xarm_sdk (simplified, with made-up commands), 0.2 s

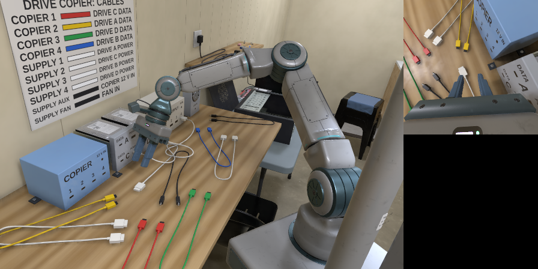R 453 354 74, -15 44 -88, 95 31 0, 33. Base. Camera -248 565 548, 76 -45 -47, -48 -88 6
arm.set_servo_cartesian([452.7, 353.7, 74.1, -179.9, -27.9, 108.2])
arm.set_gripper_position(253)
base.move(0.0, 0.0, 0.0)

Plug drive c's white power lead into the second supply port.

arm.set_servo_cartesian([443.1, 356.8, 72.0, -179.9, -27.9, 117.2])
